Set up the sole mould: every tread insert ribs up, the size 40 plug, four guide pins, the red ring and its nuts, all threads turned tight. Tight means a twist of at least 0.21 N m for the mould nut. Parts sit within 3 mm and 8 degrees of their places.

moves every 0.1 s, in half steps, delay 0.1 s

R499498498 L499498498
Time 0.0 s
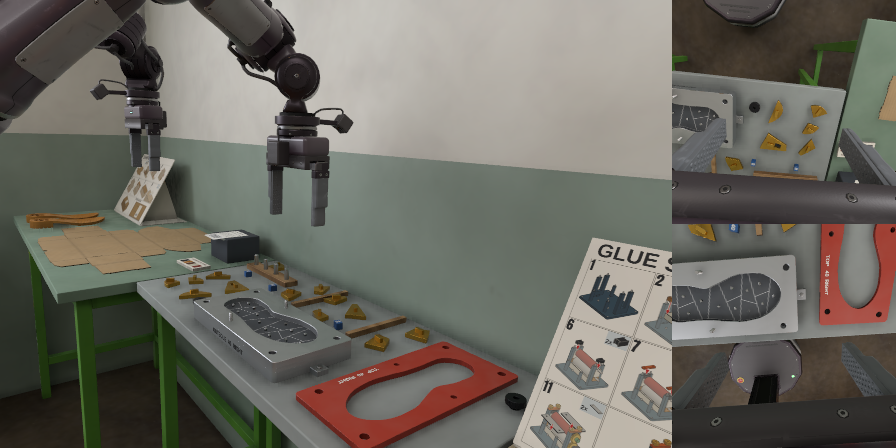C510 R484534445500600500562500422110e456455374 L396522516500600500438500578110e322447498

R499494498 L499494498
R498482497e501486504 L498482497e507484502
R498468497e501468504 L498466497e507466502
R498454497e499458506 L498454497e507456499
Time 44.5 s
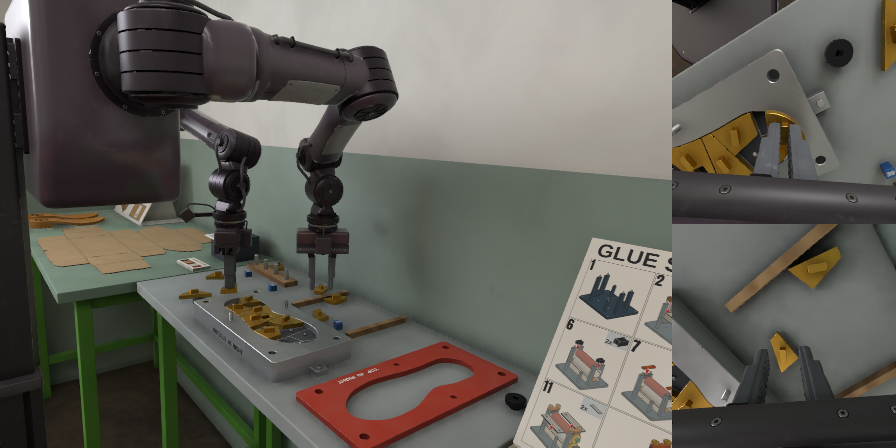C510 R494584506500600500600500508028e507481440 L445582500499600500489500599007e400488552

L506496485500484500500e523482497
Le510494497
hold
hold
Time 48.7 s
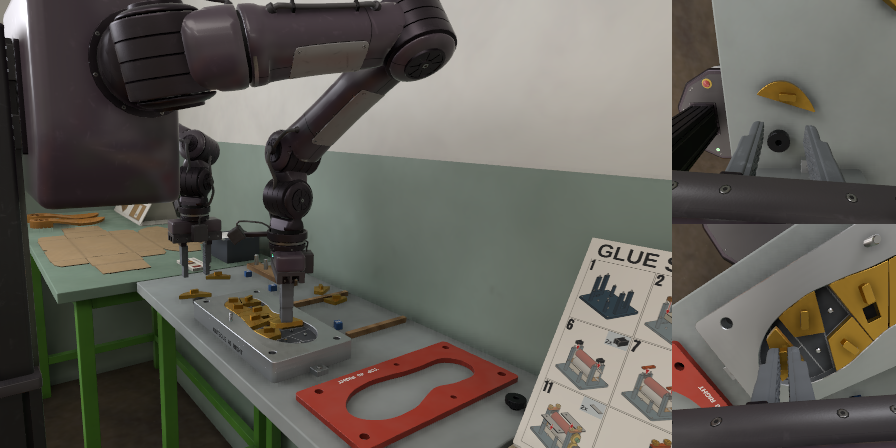C510 R479582456500600500478500598007e521468414 L420584523500600500584500554038e360482551

R500506497 L495510507
R503512498 L490522516
R503518498500502500500 L486530518
R502522499e504528499 L490534516500502500500
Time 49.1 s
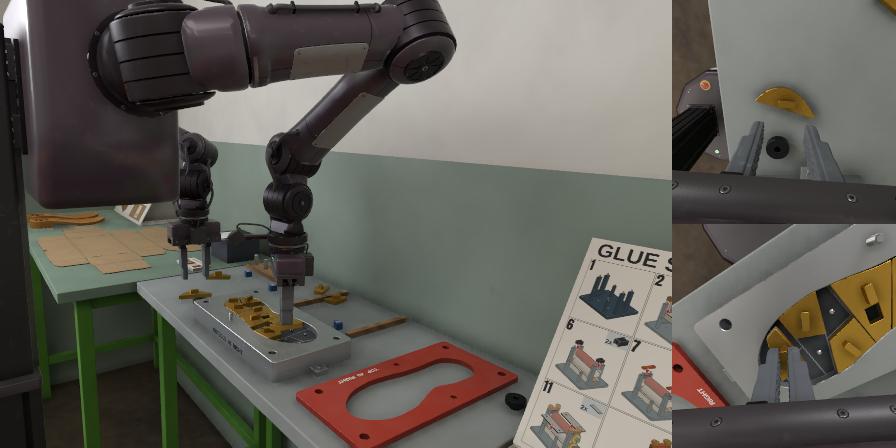C510 R479583456500600500479500598007e521469415 L419586525500600500584500554038e359482551

R502522499e506534495 L493536511
R503520498e503530498 L497532502e507516502
R500514497e500520503 L499522498
R498510497500500500510e500512503 L499514498500500500462
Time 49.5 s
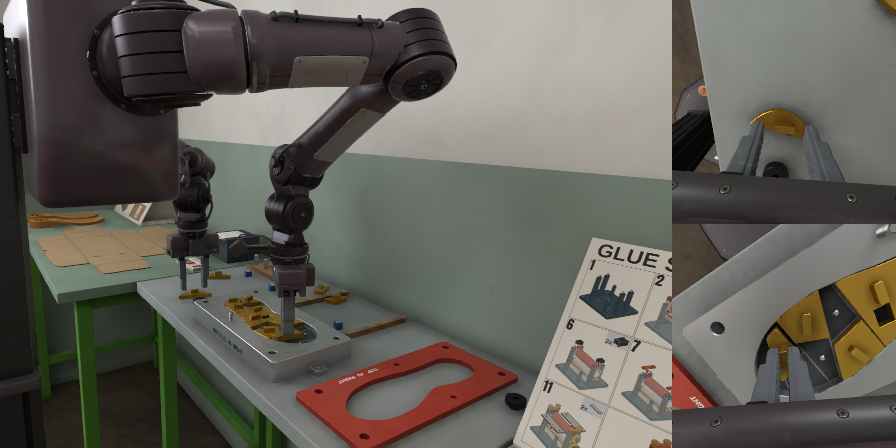C510 R480588456500600500479500598007e522475414 L417594528500600500585501553038e359485551

L499506498
R499510496500500500500
hold
hold
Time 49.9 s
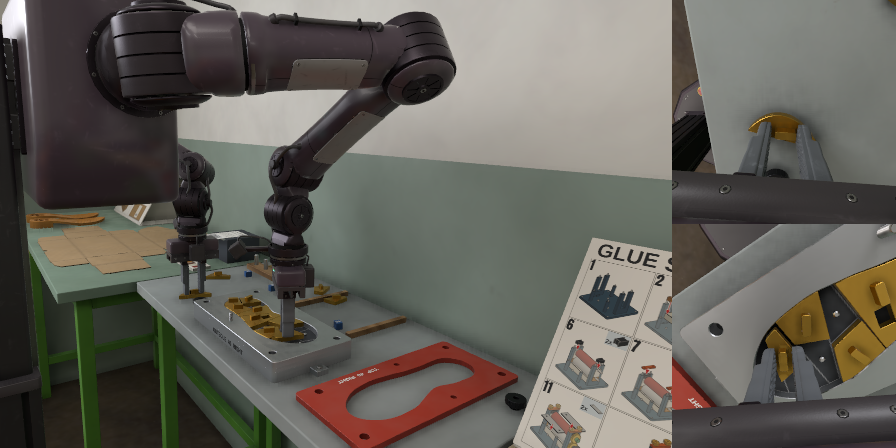C510 R480588456500600500479500598015e522475414 L417596528500600500585501553019e359486551

hold
hold
R499502496 L500490497
R502494496 L502480496
R512486496500492500500 L507472489500510500500
